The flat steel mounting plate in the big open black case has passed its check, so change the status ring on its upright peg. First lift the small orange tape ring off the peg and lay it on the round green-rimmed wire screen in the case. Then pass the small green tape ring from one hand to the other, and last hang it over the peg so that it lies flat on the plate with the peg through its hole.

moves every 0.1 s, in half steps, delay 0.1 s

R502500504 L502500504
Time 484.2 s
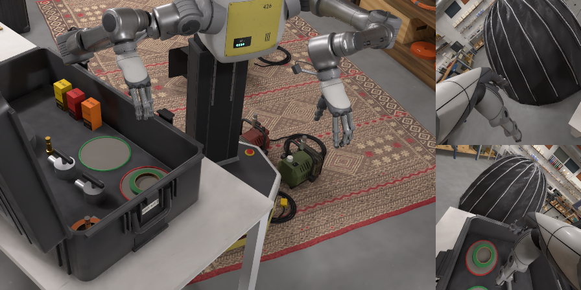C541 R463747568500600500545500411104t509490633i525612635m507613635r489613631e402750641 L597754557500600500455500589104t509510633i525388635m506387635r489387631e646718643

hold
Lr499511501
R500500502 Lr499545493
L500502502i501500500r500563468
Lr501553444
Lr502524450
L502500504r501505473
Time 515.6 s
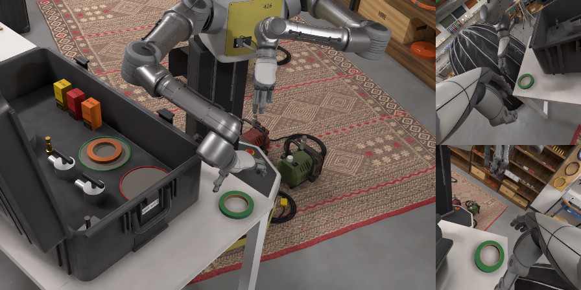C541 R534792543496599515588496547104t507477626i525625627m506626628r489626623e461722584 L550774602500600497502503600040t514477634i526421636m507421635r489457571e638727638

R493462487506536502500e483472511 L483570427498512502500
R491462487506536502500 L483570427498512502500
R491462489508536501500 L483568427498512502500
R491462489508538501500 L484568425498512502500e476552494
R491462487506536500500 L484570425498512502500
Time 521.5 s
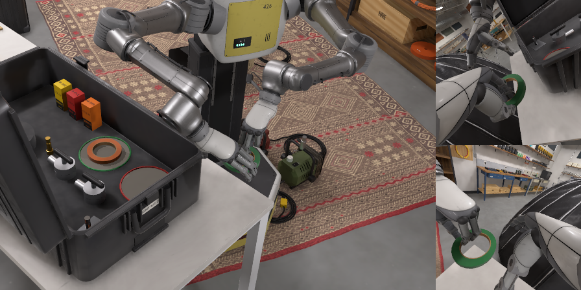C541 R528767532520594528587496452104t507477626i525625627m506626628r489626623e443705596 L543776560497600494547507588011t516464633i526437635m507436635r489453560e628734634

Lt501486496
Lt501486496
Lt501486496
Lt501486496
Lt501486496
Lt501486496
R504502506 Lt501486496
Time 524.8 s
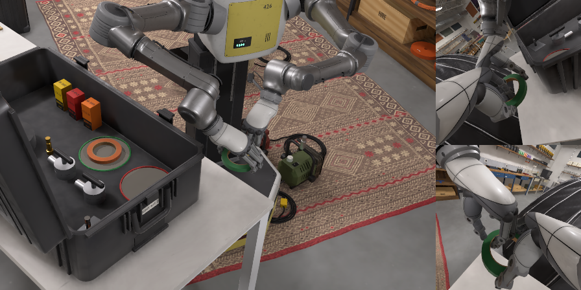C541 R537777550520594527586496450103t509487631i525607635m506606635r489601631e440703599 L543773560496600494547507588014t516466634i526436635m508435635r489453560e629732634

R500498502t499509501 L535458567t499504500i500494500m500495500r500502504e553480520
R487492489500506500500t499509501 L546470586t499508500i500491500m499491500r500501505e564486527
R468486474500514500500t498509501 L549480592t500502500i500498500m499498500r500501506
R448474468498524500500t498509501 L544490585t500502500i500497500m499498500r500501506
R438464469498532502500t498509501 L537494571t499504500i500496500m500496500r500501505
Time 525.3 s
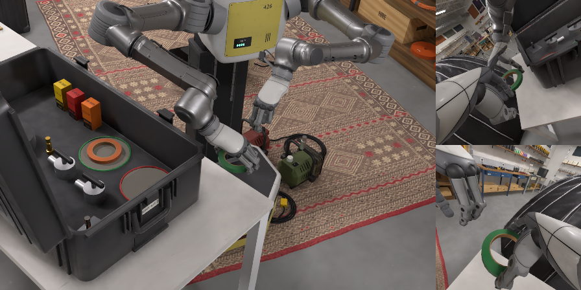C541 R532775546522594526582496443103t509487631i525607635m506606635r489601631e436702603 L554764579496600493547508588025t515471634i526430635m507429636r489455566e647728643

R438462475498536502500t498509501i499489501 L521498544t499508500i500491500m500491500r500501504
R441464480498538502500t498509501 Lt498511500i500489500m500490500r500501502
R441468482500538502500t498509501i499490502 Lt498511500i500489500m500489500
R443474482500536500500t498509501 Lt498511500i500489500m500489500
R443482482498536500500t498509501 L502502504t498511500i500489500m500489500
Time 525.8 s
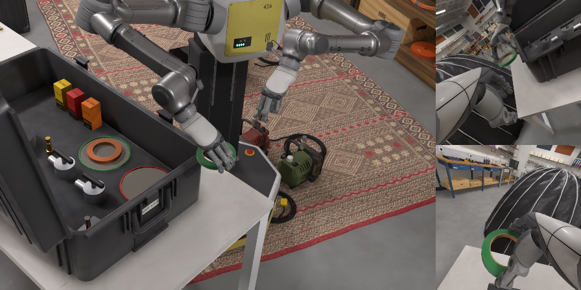C541 R515766538529594517558497418103t509487631i525607635m506606635r489601631e425701614 L557764586496600494547507588051t513483634i526416635m507416636r489457571e651728645

R443488484498538502500t498509501 Lt498511500i500489500m500489500
R443494484500538502500t498509501 Lt498511500i500489500m500489500
R443498484500536502500t498509501 Lt498511500i500489500m500489500
R443500482498536502500t498509501 Lt498511500i500489500m500489500
R443500482498538502500t498509501 Lt498511499i500491500m500489500
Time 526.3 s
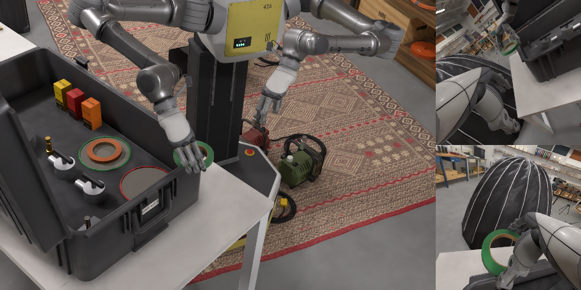C541 R499763532532595505526497403103t509487631i525607635m506606635r489601631e418703622 L557764586496600494547507588087t510501634i526398636m507398636r489457571e651728645

R443502482500538502500t498509501 Li500494500m500491500
R443500482500536502500t498509501r501497501 Li500496500
R445500482500536502500t498509501 Li500497500
R445500482500538502500t498509501i498489501
R443500482500538502500t498508501r500498500
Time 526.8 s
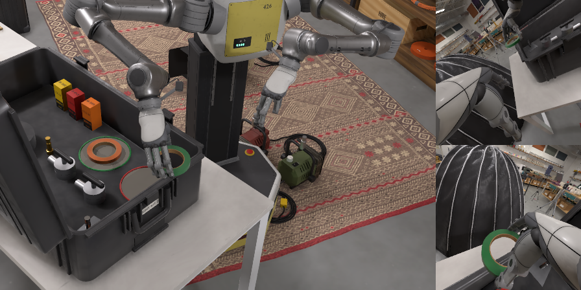C541 R483763526531595494490497401103t509487631i525607635m506606635r489601631e416704626 L557764586496600494547507588104t509510633i526389635m507388636r489457571e651728645

R443502484500536502500t498508501r500499500
R445500482500536502500t498509501i499490502
R445498482500538502500t498509501
R445500482500538502500t497509501
R445500482500536504500t497509501e511492487
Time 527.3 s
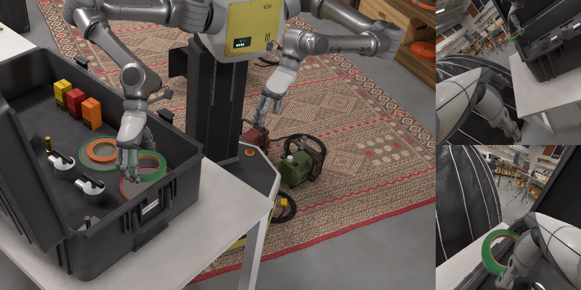C541 R467763520526595484456497410103t508487631i525607635m506606635r489602631e415704625 L557764586496600494547507588104t509510633i526388635m507388636r489457571e651728645

R445500482500536504500t497508501
R445498480500538502500t497508501
R445502482502538502500t497509501
R445502480502536502500t497509501
R445510480500536502500t497509501
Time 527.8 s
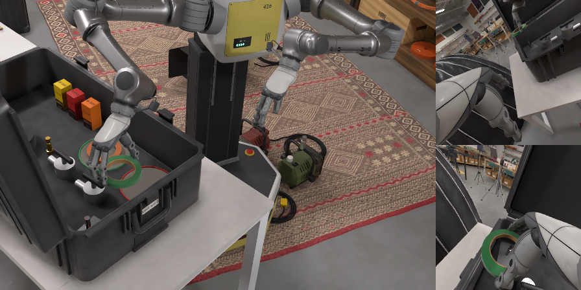C541 R451764513517596477427497431103t508487631i525607635m506606635r489601631e419703621 L557764586496600494547507588104t509510633i526388635m507388636r489457571e651728645

R447524482500538502500t497509501
R447546482502538502500t497509501
R449566482502534502500t497509501
R459580485500528502500t497508501
R469584490500522502500t497508501e531516458
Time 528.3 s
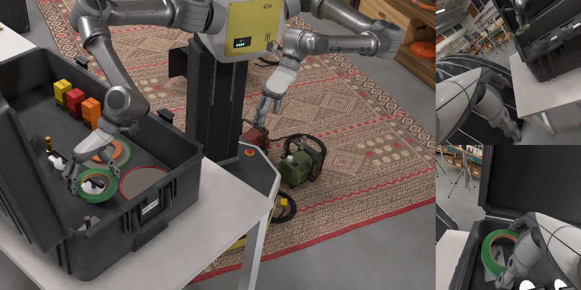C541 R435775507508596474409497459103t508487631i525607635m506606635r489601631e424706612 L557764586496600494547507588104t509510633i526388635m507388636r489457571e651728645

R480572497500514502500t497508501e527514466
R490552499500508500500t497509501e520512475
R498528502t497509501
Rt497508501
Rt497508501
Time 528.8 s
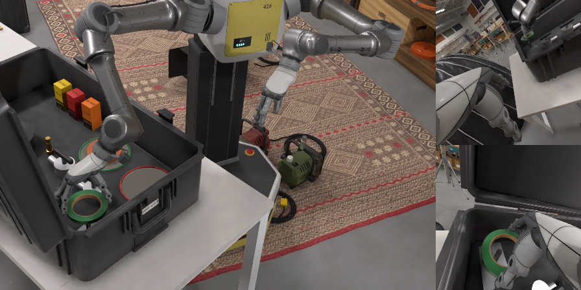C541 R431790506506596473405497468103t508487631i525607635m506605635r489601631e428708607 L557764586496600494547507588104t509510633i526388635m507388636r489457571e651728645

Rt497508501
Rt497508501
Rt497508501
Rt496508501
Rt496508501
R500504504t496508501
R500532502498502502500t496508500m501492500
R500562500t496508500
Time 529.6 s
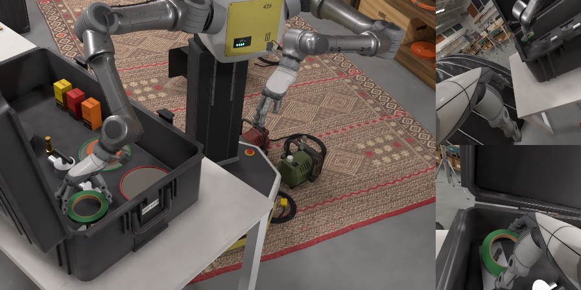C541 R431791506505596473405496468104t508486631i525606635m506605635r489601631e428708607 L557764586496600494547507588104t509510633i526388635m507388636r489457571e651728645

R498580500t496508500
R498580502498500500500t496508501
R500566504t496508501
R500546504t496508501
R502532504t496509501
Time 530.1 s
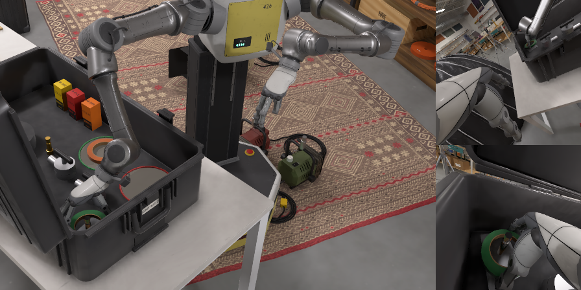C541 R431810505505596472405496469104t508486630i525606635m507605635r489601631e432716602 L557764586496600494547507588104t509510633i526388635m507388636r489457571e651728645

R502522504t497506501i499493501m500494500
R500510504t499502500i500498500m500498500
Rt500500499i500501500m500501500r500501500
R500504502t500500499
Rt500499499i500501500m500501500r500502500
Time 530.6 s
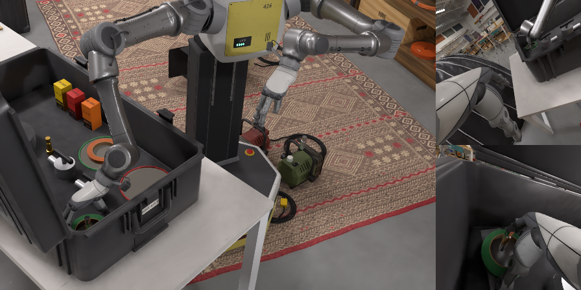C541 R431814505505596472405496469104t508484629i525608635m507606635r489601631e433719600 L557764586496600494547507588104t509510633i526388635m507388636r489457571e651728645

Ri500501500m500501500r500502500
Rt500497499i500503500m500503500r500505500
R502502502t499493498i500508498m500508499r499510500
Rt499491497i500510496m500511497r499511499
Rt499492497m500510496r499515497
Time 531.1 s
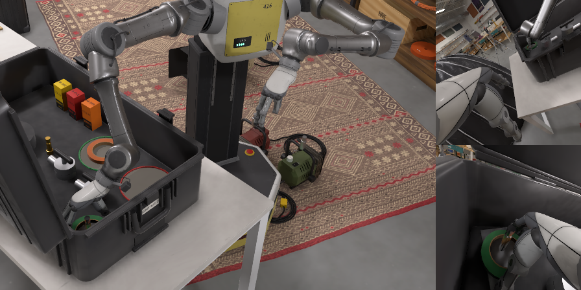C541 R431814505505596472405496469104t507477627i525615633m507614634r489611631e433719600 L557764586496600494547507588104t509510633i526388635m507388636r489457571e651728645

Rt500496498r499514495
Rt500499500r500509496
Rt500500499r500501499
Rr501497500
Rt500502500r500497501
R500494502t500501500
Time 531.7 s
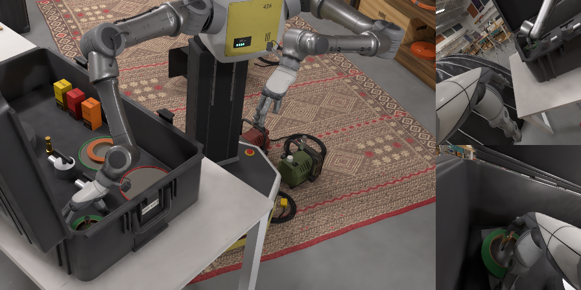C541 R431815505505596472405496469104t507477626i525619631m507620631r488622627e433719600 L557764586496600494547507588104t509510633i526388635m507388636r489457571e651728645

R500472502500502500500
R502448504
R502426504500502498500t500501501
R502412504t500502501
R500408504
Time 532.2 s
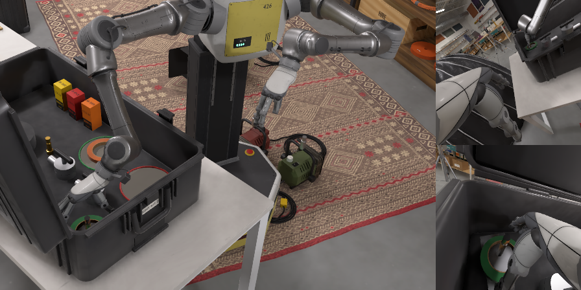C541 R431802505505596472405496471104t508479627i525619631m507620631r488620628e429713605 L557764586496600494547507588104t509510633i526388635m507388636r489457571e651728645

R499406508t500503501
R499408518
R498412530t500502501
R496422548t500501501
R495432562
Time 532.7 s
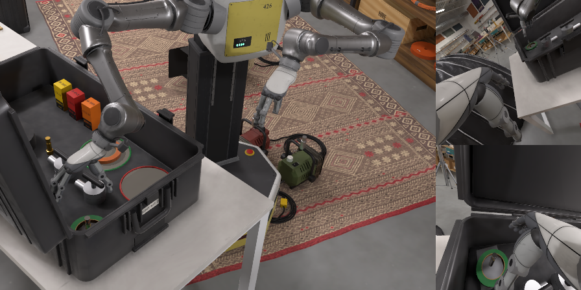C541 R431776510505596472405496470104t508482629i525619631m507620631r488620628e421706616 L557764586496600495547507588104t509510633i526388635m507388636r489457571e651728645

R495452564
R496470558
R497486534
hold
R502502502
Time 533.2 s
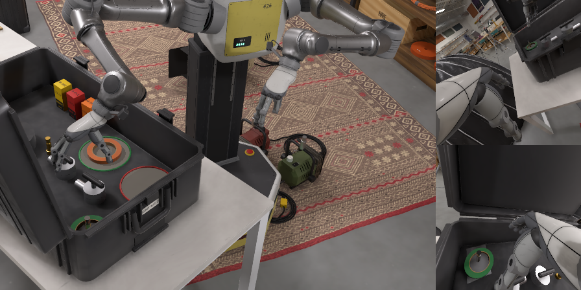C541 R429767522505596471405496470104t508483629i525619631m507620631r488620628e415705626 L557764587496600494547507588104t509510633i526388635m507388636r489457571e651728645

hold
hold
hold
R500500504
hold
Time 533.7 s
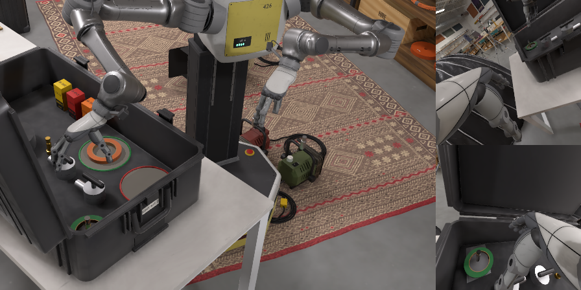C541 R429767523505596472405497470104t508483629i525619631m507620631r488620628e415705626 L557764586496600494547507588104t509510633i526388635m507388636r489457571e651728645

hold
hold
hold
hold
hold
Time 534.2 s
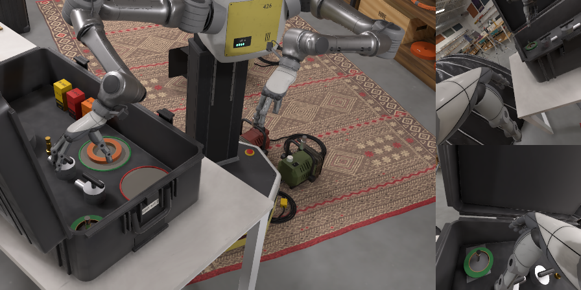C541 R429767522505596472405497470104t508483629i525619631m507620631r488620628e415705626 L557764586496600494547507588104t509510633i526388635m507388636r489457571e651728645

hold
hold
hold
hold
hold
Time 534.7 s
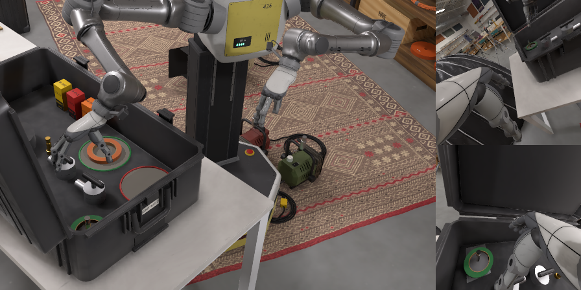C541 R429767522505596472405497470104t508483629i525619631m507620631r488620628e415705626 L557764586496600494547507588104t509510633i526388635m507388636r489457571e651728645

done
